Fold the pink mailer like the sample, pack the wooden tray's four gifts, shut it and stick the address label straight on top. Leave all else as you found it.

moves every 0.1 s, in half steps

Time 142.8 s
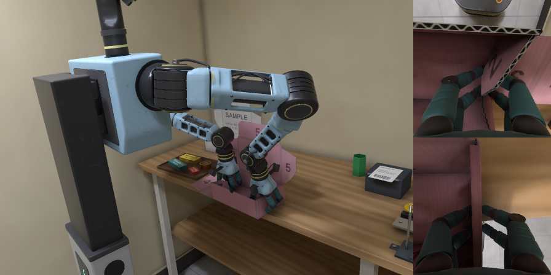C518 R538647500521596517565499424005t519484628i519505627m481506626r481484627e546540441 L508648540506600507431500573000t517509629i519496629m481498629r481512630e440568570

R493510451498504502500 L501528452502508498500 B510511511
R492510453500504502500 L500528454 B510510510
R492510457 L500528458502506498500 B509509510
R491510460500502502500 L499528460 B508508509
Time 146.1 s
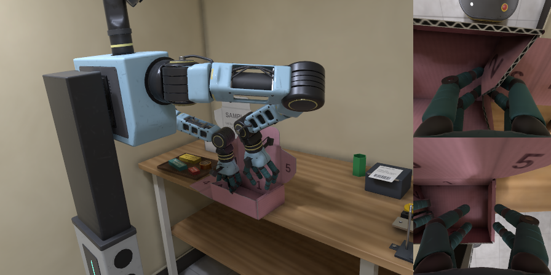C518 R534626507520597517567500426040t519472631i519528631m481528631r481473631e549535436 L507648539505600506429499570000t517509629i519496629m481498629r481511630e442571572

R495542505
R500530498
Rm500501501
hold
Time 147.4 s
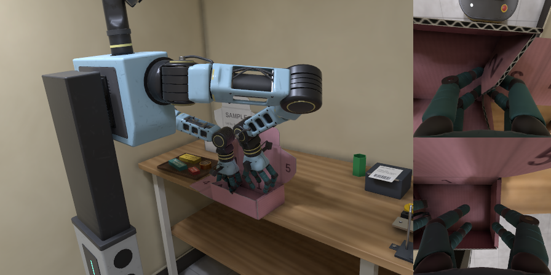C518 R534629507520597516568498427040t519472631i519528631m481526631r481473631e550537439 L507648539504600505429499570000t517509629i519496630m481498629r481511630e442571572

Rm500507503
hold
R500518498m500508503 Lt501485493i500521487m500518488r500479489
Lt500496498i500506497m500506497r500494497
Rm500508503 Lt500501500i500499500m500499500r500501500
Lt500503500i500497500m500497500r500504500
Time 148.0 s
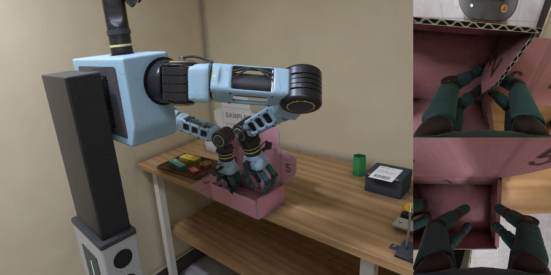C518 R534629508520597515568498427040t519472631i519528631m481527631r481473631e550537439 L507648539504600505429499570000t516511630i519494630m481496630r481513630e442571572

Rm500508503 Lt501505500i500494500m500494500r500505500
Lt501519500i500477500m500475500r500519500
Rm500508503 Lt502519501i500473500m500477501r500517501
Lt501515501i500473500m500483501r500512501
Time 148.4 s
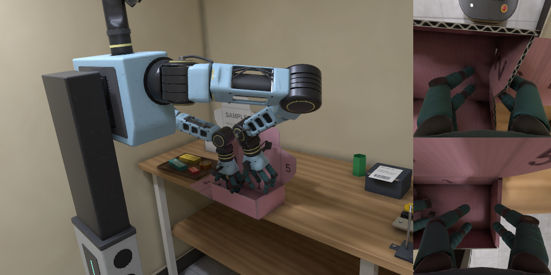C518 R534629508520597515568498427040t519472631i519528631m481527631r481473631e550537439 L507648539504600505429499570037t518528630i519475630m481476630r481529631e442571572

Lt501503501i500480499r500501501
Li500491500
Rm500508502 Lt500496500i500509500m500507499r500492499
Lt500489497i500524497m500517495r500483495
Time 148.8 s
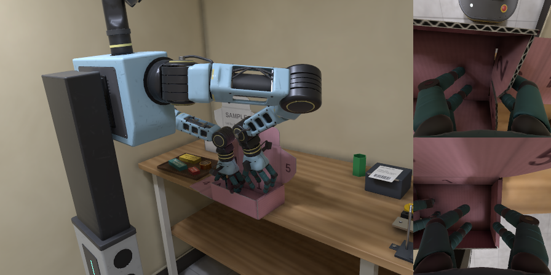C518 R534629508520597515568498427040t519472631i519528631m481528631r481473631e550537439 L507648539504600506429499570045t518528631i519467630m481476630r481526631e442571572

Rm500509502 Lt500482495i500533492m500526491r500474491
Lt500487496i500524494m500516494r500482493
R503510494m500508503 Lt500493499i500510498m500509498r500492498
R505488493 L500506498502498498500t500499502i500499503m500501503r500501502
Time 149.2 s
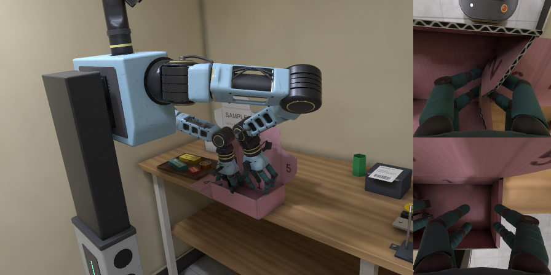C518 R534629508520597515568498427040t519472631i519528631m481529631r481473631e550537439 L507648539504600505429499570005t518514627i519493624m481493625r481509626e442571572

R501468496506500499500m500507503 L498508498505498497500t500502502i500493504m500498503r500503503
R474460511515502490500 L494498499503500496500t500502502i500494504m500497503r500503503
R446468529523502479500m500498499 L489486507498504500500i500495503m500497502r500503502
R442504541523504477500m500494498 L479472517491510505500t500511502i500488502m500484502r500512502
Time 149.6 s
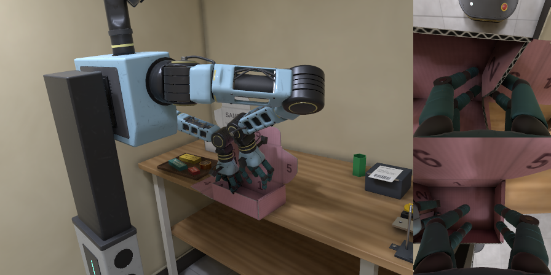C518 R530624510526594523567499426040t519472631i519528631m481533633r481473631e549537438 L507647539505600506429499571014t518516630i519486629m481490629r481514629e441571573

R458542543519502480500 L472456527489512507500i500488501m500485502r500512501
R491584539m500496498e492552559 L477436523489512507500t500509501i500490501m500487501r500510501
R514608532e487554553 L486416514t500506501i500492501m500491501r500508501
R525606526e486546545 L495400503497506504500
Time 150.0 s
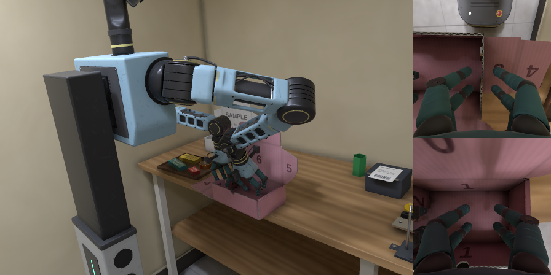C518 R529637517532590528566499425040t519472631i519528631m481528631r481473631e548545448 L504636542502600500433501575037t518527631i519474631m481475631r481526631e438567579

R524588519 L494400499500500502500
R515560510 L469428506500486500500
R506538503 L439462516498470498500
R498520500 L414486525497458495500
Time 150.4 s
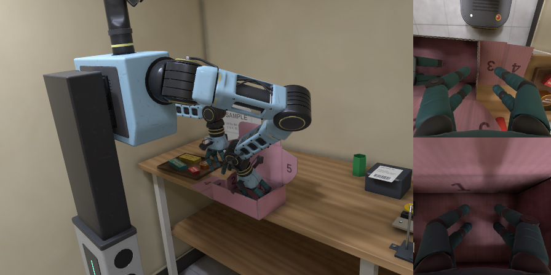C518 R531646518532590529567500425040t519472631i519528631m481529630r481473630e546550452 L498625543503600500427502568040t518528631i519472631m481472631r481528631e435564584

Rr500499501 L405494528497454495500
Rm500499501 L407496528495454495500
R501516496500500502500r500497502 L412500522497454495500
Rm500497501r500496502 L416504513497454495500
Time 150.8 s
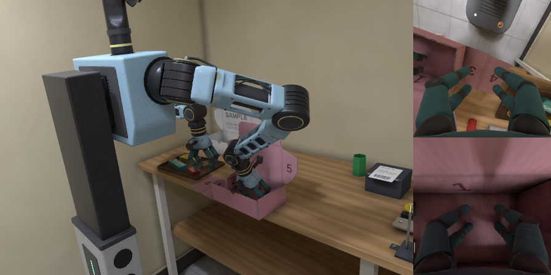C518 R531646519532590528567500425040t519472631i519528631m481530630r481474630e546550452 L483625548507600499412506547040t518528631i519472631m481472631r481528631e418565591

L417508503497454495500
Rm500497502r500495502 L420512493499454496500
Rm500496502 L421518485499454496500
L425524476499454494500e436506497
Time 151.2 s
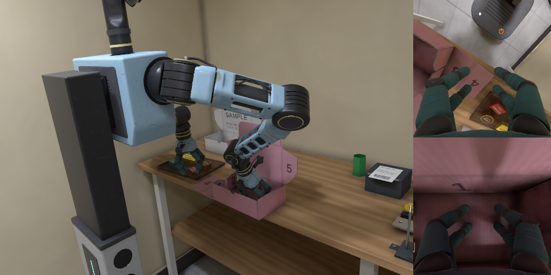C518 R531646519532591528567500425040t519472631i519528631m481529631r481474631e547550452 L469627547510599500403510522040t518528631i519472631m481472631r481528631e405566592

Rr500495502 L427528470499454494500
Rr500495502 L430528466499456494500
Rr500494502 L428530464499456494500
Rm500496501 L426530464501454494500
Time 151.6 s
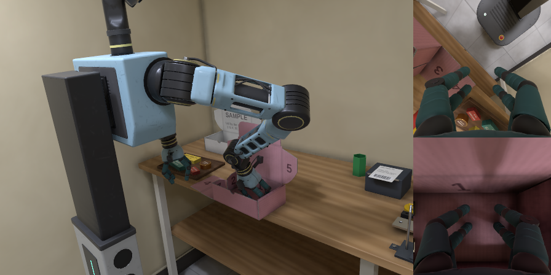C518 R531646519532591528567500425040t519472631i519528631m481529631r481473631e547550452 L458632542514599503401514496040t518528631i519472631m481472631r481528631e395567591

L428530464501454494500
Rr500493502 L432528467501456494500
L443524472499464494500
Rr500493502 L462516483499476496500
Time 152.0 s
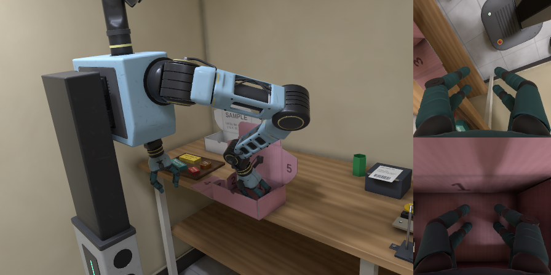C518 R531646518532591528567500425040t519472631i519528631m481528631r481473631e547550452 L447636536517598506405518473040t518528631i519472631m481472631r481528631e386570587

L481506491
Rr500492502 L494502497500496500500
hold
hold
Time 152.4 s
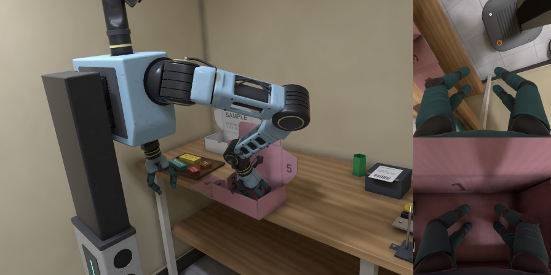C518 R531646518532591528567500425040t519472631i519528631m481528632r481473631e547550452 L445637536517598507406518470040t518528631i519472631m481472631r481528631e384570586

Rm500496500
Rr500491502
L500500500
L498500502
hold
Rr500490501
L500500500
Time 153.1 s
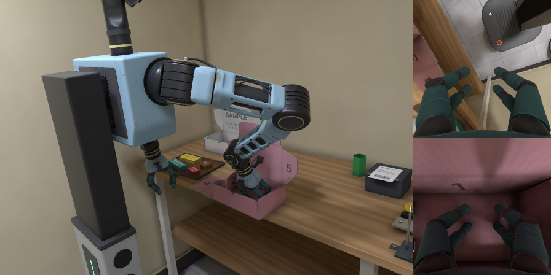C518 R531646518532591528567500425040t519472631i519528631m481528631r481473631e547550452 L445637536517598507406518470040t518528631i519472631m481472631r481528631e383569586

Rm500496500
Rm500496500
hold
Lt500505501i500495501m500495501r500505501
Rr500490502 Lt500523502i500477502m500476502r500523502
Lt500543496i500453495m500456496r500547495
Lt500553485i500443483m500444484r500557483
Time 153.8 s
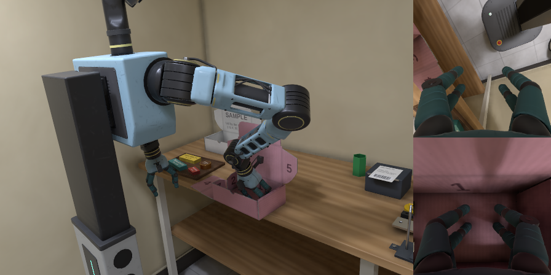C518 R531646518532591528567500425040t519472631i519528631m481528631r481472631e547550452 L445637536517598507406518470083t518551633i519452633m481452633r481548633e383569586

Lt500544480m500453480r500544482
Li500473483m500471483r500527483
hold
hold
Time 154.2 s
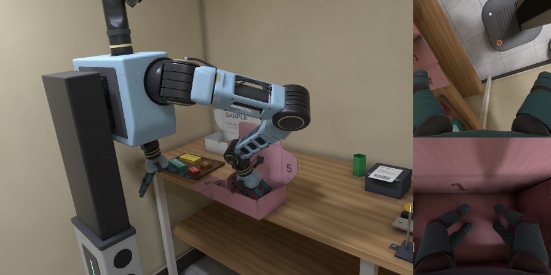C518 R531646518532591528567500425040t519472631i519528631m481528631r481472631e547550452 L445637536517598507406518470112t518594614i519408615m481407614r481592615e383569586

L502504500500498500500
R498520500m500497501 L509524495503492496500
L518548488503486492500
Rr500489503 L527582479508476485500
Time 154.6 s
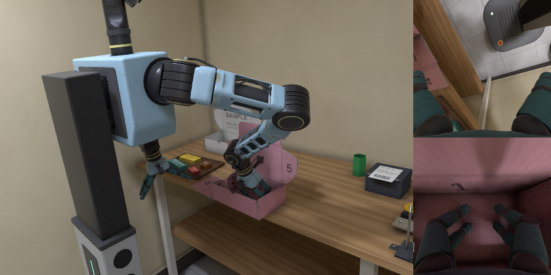C518 R531646518532591528567500425040t519472631i519528631m481528631r481473631e547550452 L446640535518598508408520467112t518594613i519406613m481406613r481592614e384572584

L538608473509470481500e530562445
L539624465511464477500e534570430
R498522498r500488502 L541624465511464477500
Rm500496500 L545602484508472483500
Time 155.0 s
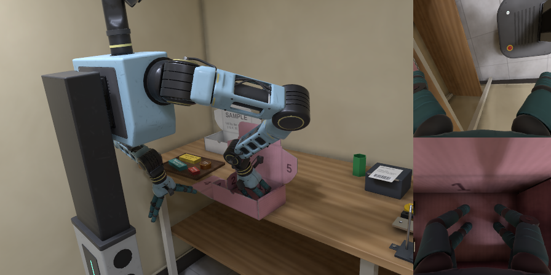C518 R531646518532591528567500426040t519472631i519528631m481528631r481473631e547550452 L452659531526595519418532452112t518594613i519406613m481406613r481592614e389582574

L551576513504484488500
Rr500487502 L555554538
L554538548
L541506538498498500500
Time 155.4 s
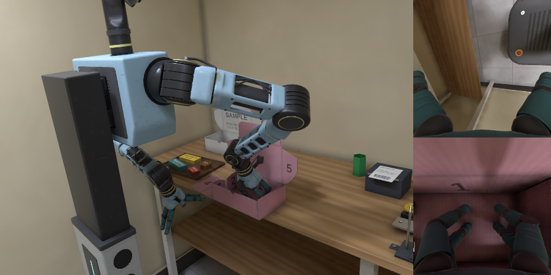C518 R531646518532590529567500426040t519472631i519528631m481528631r481473631e547550452 L461670534529593522424537447112t518594613i519406613m481406613r481592614e395586569

L525472526e509490519
L507450519500506500500e496480532
Rr500487502 L495446520500518500500
L492454527500532500500
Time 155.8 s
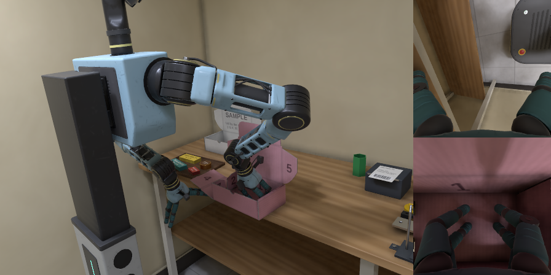C518 R531646518531590529567500426040t519472631i519528631m481528631r481473631e547550452 L464664538530593521422536449112t518594613i519407614m481406613r481592614e395584573

L494462531500540500500
Rr500486502 L498468532500546500500i500497497
L502472531500546500500
L504474529500546500500i500496496
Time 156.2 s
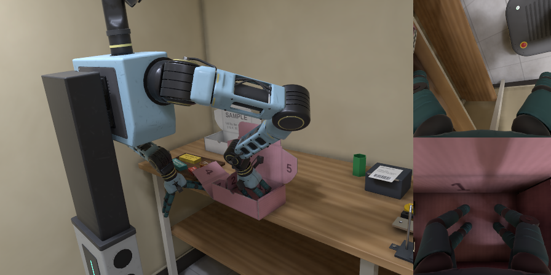C518 R531646518532591529567500426040t519472631i519528631m481528631r481473631e547550452 L463658543534593514412536470112t518594613i519408615m481406613r481592614e392577581

L506476529500544500500i500496496
L510476528498546500500i500496496
L515478526498546498500i500496496e505456537
L517480524498544498500
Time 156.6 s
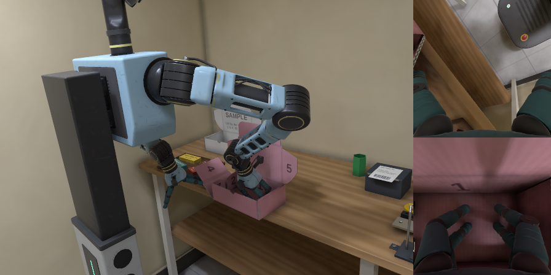C518 R531646518531591529567500426040t519472631i519528631m481528631r481473631e547550452 L464654547536593504407536493112t518594613i519407614m481406613r481592614e391570588

Rr500485502 L517482521500540500500
L512486514500526500500i500495496
Rr500485502 L507492507500514500500
Rr500485501 Li500495495
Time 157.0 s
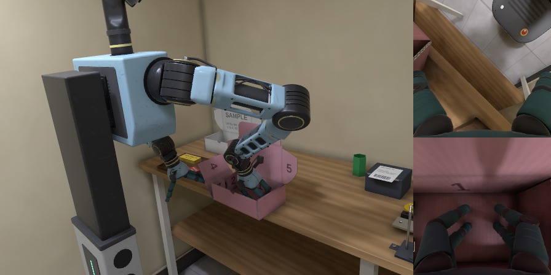C518 R531646518531591529567500426040t519472631i519528631m481528631r481473631e547550452 L466652549536593498407536510112t518594613i519406614m481406613r481592614e392566591

Rr500484501
hold
hold
Rm500497501 L509492505500510500500t500487509i500512508m500513509r500487509
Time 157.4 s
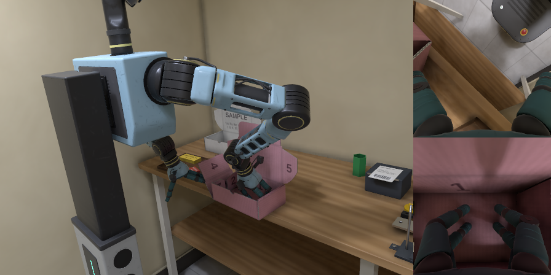C518 R531646518532591528567500425040t519472631i519528631m481528631r481472631e547550452 L466652549536593497407536511112t518594614i519405613m481406613r481592615e392565591

L519484511500520502500t500487508i500513508
L526476514501528504500i500512507r500487508
L528476514501530506500t500490506i500511507m500509505r500490506
L531476512501532506500t500488508i500511507m500508505r500492505
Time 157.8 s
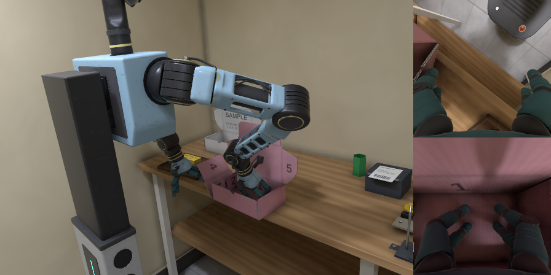C518 R531646518532591528567500425040t519472631i519528631m481528631r481472631e547550452 L470649551534594493409534523112t518580622i519421623m481419622r481579623e395563594

Rr500484502 L531478512501532506500t500488508i500511507m500508505r500487508
L531480510501532504500t500487506i500512505m500515507r500487506
Rm500498501 L531480510501532504500t500494503i500505503m500514506r500491504
L531482512501534504500t500495501i500503501m500506503r500495501
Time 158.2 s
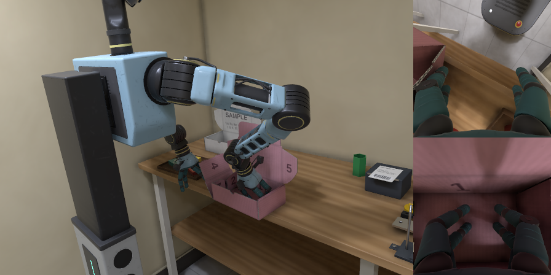C518 R531646518532591528567500425040t519472631i519528631m481528631r481472631e547550452 L475645553529595488414531541112t518565631i519435631m481434630r481565631e401559596

L533480512501536504500t500497500i500503500m500503501r500497500
L535482511501538504500t500497501i500504501m500506502r500495502
Rm500498502r500484503 L535482509503538505500t500493502i500511502m500515503r500488503
L533484507504534503500t501500500i500498499m500502500r500499500
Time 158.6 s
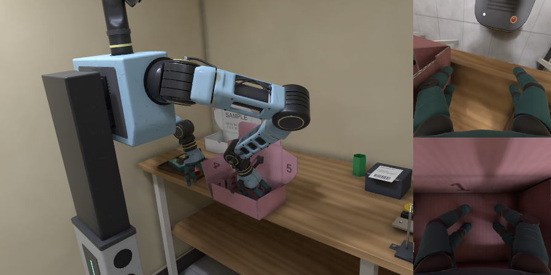C518 R531646518532591528567500425040t519472631i519528631m481528631r481472631e547550452 L480642555523596483425529559100t518560632i519443633m481442632r481558633e407556597

L530484504502528502500t500501499
L528486502500522500500t500503499i500492498
L524490499498516498500i500493497r500503499
L525494495495514495500i500492498
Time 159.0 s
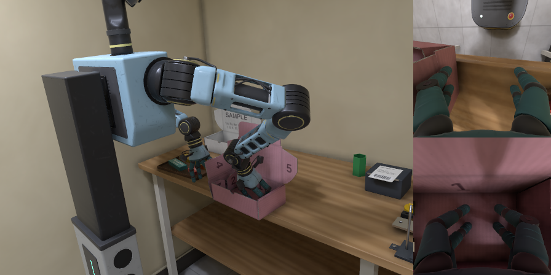C518 R531646518532591528567500425040t519472631i519528631m481528632r481473631e547550452 L484640555521596481432528568106t519562631i519440632m481438631r481561631e412555598

L523496495493512493500i500493498m500499500e512494502
L521496495491508491500i500493498
Rm500499501 L519496494489506490500
Rm500499500r500483501 L515496494489502490500
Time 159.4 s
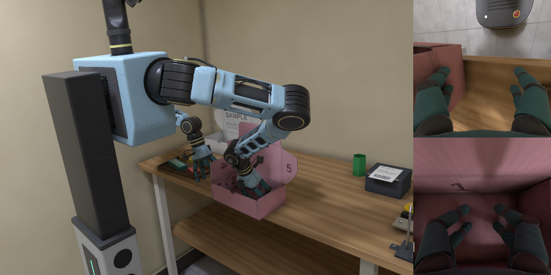C518 R531646518532591528567500425040t519472631i519528631m481528632r481473631e547550452 L488639554524594475438535570109t518562631i519437631m481437631r481562631e413554598

L513496496491500493500
Li500495498
hold
Rr500482502
Li500493497
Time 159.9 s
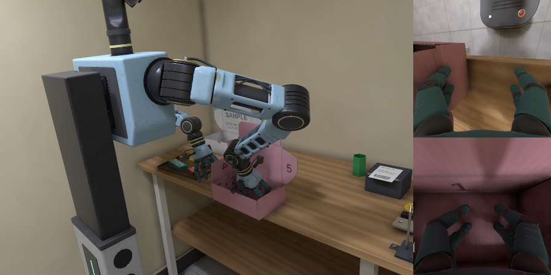C518 R531646518532591528567500425040t519472631i519528631m481528631r481473631e547550452 L489639553527592472439539569107t518562631i519439631m481439632r481562631e412555598

Lm500498499
Li500492497
Rr500481502 L505500497498500498500t500489500i500509499m500510499r500488500
L506500497495500495500i500511500m500511500
Rm500498501 L509500495493498495500t500489500i500511500m500512500r500489500
L508500497491498493500t500490500i500511500m500512500r500489500
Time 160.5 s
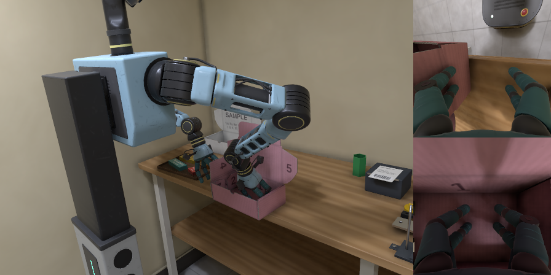C518 R531646518531591528567500426040t519472631i519528631m481528631r481472631e547550452 L490638553529591470440542568087t519552631i519449631m481449631r481551631e412555598

L509496495491498493500t500489500i500511500m500511500r500489500
Rr500481502 L511494495489500490500t500490500i500511500m500511500r500489500
L513488492487500490500t500495500i500504500m500504500r500495500
L517484490485500488500t500495499i500509499m500509499r500491499
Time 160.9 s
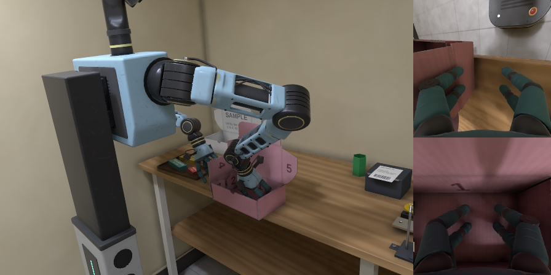C518 R531646518531591528567500426040t519472631i519528631m481528631r481472631e547550452 L492638552532588465442547566064t519541632i519461631m481460631r481541631e411555598

L518480488485500488500t500486498i500521497m500521497r500479497
L518480488487500488500t500477495i500533491m500533491r500466491
Rm500499501 L518484486491500491500t500500501i500496500m500497500r500502500
Rr500480502 L518488484i500484502m500486502
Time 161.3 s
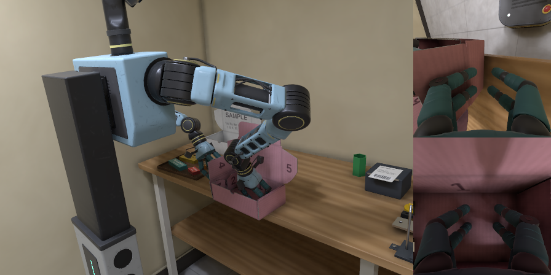C518 R531646518531591528567500426040t519472631i519528631m481528631r481472631e547550452 L495634550539582458446557562024t519524629i519484627m481484627r481517627e410556597

L519494480t500511502i500475504
L521494477t500504500i500481501
L526494471502500502500i500484501
L531492464i500483501m500493501
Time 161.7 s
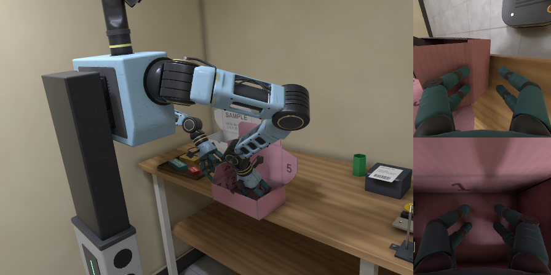C518 R531646519532591528567500426040t519472631i519528631m481529631r481474631e547550452 L497633547539582458446557561047t519535631i519471630m481471630r481535631e412557597

L536494460504500503500i500481501m500491501
L533496462505498505500i500483501m500495501
Rr500478501 L529500468511498510500i500492500m500499500
L526506471520500517500i500506500e569494481
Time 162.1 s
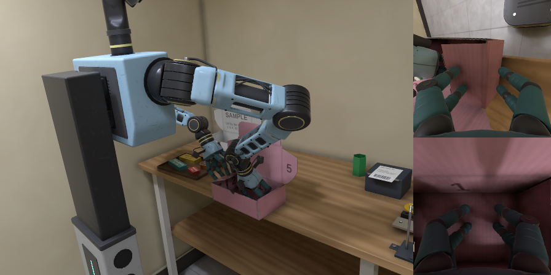C518 R531646518531591528567500426040t519472631i519528631m481527631r481472631e547550452 L503632541537584460444555563065t519535631i519453631m481464631r481535631e419558595

L521512477527500524500i500511500
L519516480530500528500
L512518487532500529500i500506500
L507518491531500526500
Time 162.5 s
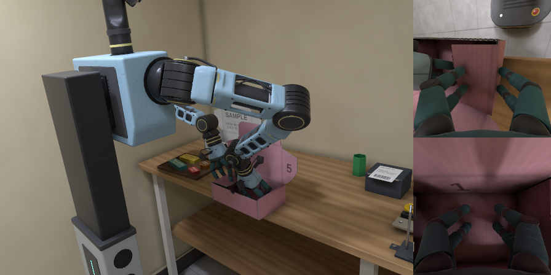C518 R531646518531591528567500426040t519472631i519528631m481527631r481472631e547550452 L506634538525593474438536570056t519535631i519463631m481465631r481535631e432557591

L505520495529500524500i500502500m500499501
Rm500500501 L505522495529500526500
L503522496525500522500i500501500r500499501
L502514498m500501500
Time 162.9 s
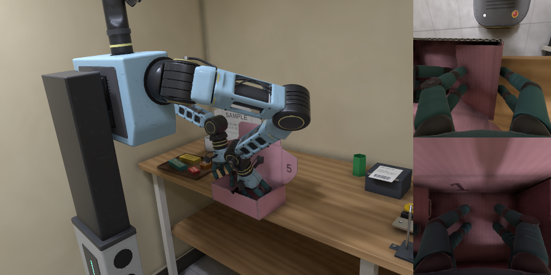C518 R531646518531591528567500426040t519472631i519528631m481527631r481472631e547550452 L506638537511599489435515574054t519536631i519466631m481464632r481536631e442556584

Rm500501502
Lr500499500
Lt500499500i500499500
Lm500501499
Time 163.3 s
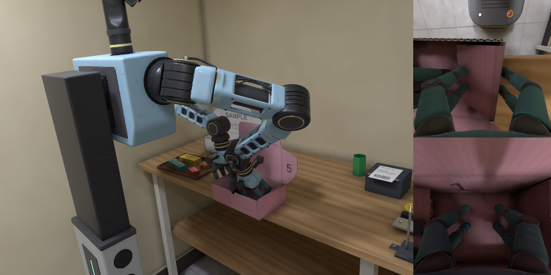C518 R531646518532591528567500426040t519472631i519528631m481527631r481470631e547550452 L506638537509599493434511574054t519536631i519466631m481464631r481536631e444556583

Rr500482502 L500504502502500502500t500496500i500507500m500507499r500493499
Rm500502502 L497516504511500512500t500494500i500510499m500510499r500490499
Rm500502501 L497530506520500519500t500494499i500510499
R498522500r500483502 L495538507m500505499r500492499
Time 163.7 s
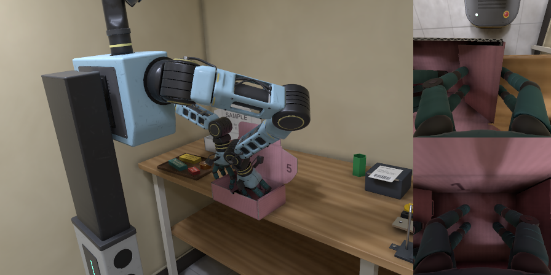C518 R531646518532591528567500426040t519472631i519528631m481527631r481471631e547550452 L506640537504600498434504575046t519532631i519470631m481470631r481531631e446557580

Rm500502501 L495538507507500507500t500496499
L493534507t500497500m500502500r500493499
L493528507498500498500t500492499i500508499m500509499r500488498
L493520509t500491499i500511498m500511498r500487498
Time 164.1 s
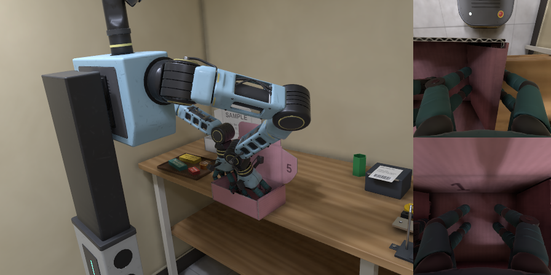C518 R531646518531591529567500426040t519472631i519528631m481528631r481471631e547550452 L505645538501600501434500575035t519527630i519476630m481475630r481526630e447559578

Rr500483501 L493510509t500491498i500512497m500512497r500487497
Rm500502501r500483501 L493504509t500491498i500512497m500511497r500486496
L493498507t500491499i500512497m500510498r500486496
Rr500484502 L493496507t500492499i500513496m500511497r500486496
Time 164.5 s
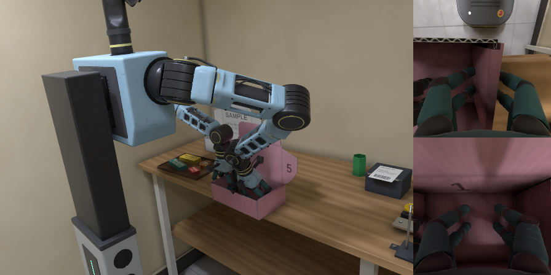C518 R531646518531591529567500426040t519472631i519528631m481528631r481471631e547550452 L504646540501600501434500575022t519520629i519482629m481482629r481519629e446559579

L493496509t500493498i500515495m500513496r500486496
L492496511t500493497i500517493m500515494r500486495
L490494513t500492498i500519493m500517494r500485495
Rr500485502 Lt500492498i500520492m500518493r500485494
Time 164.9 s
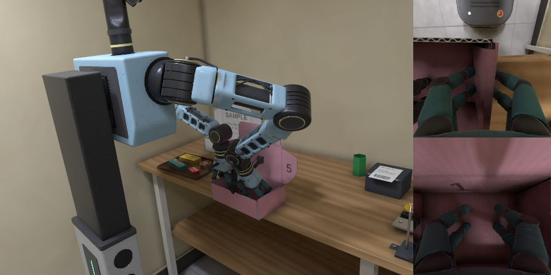C518 R531646518531591529567501426040t519472631i519528631m481527631r481470631e547550452 L503646541502600501434501575017t519516629i519483629m481483629r481516629e445559580

Rm500503502 L493492507t500493498i500519492m500517493r500485494
Rm500504502r500486502 L497490504t500494497i500517492m500515493r500486493
L500490502t500489496i500519492m500517493r500481492
Rr500487502 Lt500489496i500518491m500516493r500480491
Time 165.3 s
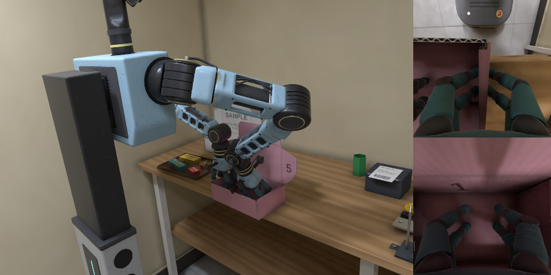C518 R531646518531591529567501426040t519472631i519528631m481527631r481470631e547550451 L502646541501600501433500575005t519512628i519491627m481491627r481511628e445559580

Lt500489496i500519490m500517492r500480490
L500492502t500488495i500521488m500519490r500479488
Rm500504501r500488501 Li500522487m500520489r500478487
Lt500487494i500523486m500521488r500477486
Li500524486m500522488r500476486
Rm500505502 Lt500486493i500525485m500523487r500475485
Lt500485493i500525484m500524486r500474484
Rr500489502
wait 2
L500496500t500487494i500522487m500521488r500477487
Rr500490502 L500500500t500489495i500520489m500518490r500479489
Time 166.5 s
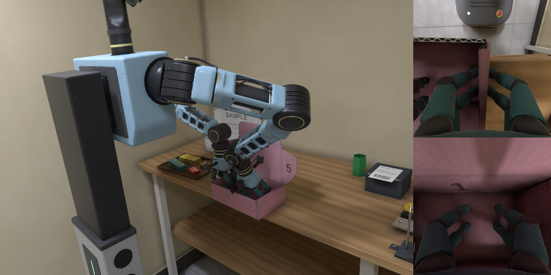C518 R531646519531591528567500425040t519472631i519528631m481528631r481471631e547550452 L503645541501600501434500575004t519511628i519492628m481491628r481511629e445558580

L500502500t500490496i500518490m500516491r500481490
L498506500t500491496i500517490m500515492r500482490
Rr500490502 L500510500t500492496i500516491m500514493r500483491
L500512502m500513493
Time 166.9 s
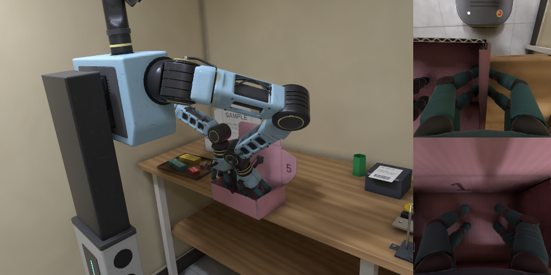C518 R531646519531591528567500425040t519472631i519528631m481528631r481471631e546550452 L503646541502600501433501575004t519512628i519492628m481491628r481511629e445559580

L500514502t500492497i500515492r500484492e505500497
Rr500491502 L498518502m500512494
L498520502
L498522502t500493498i500514493
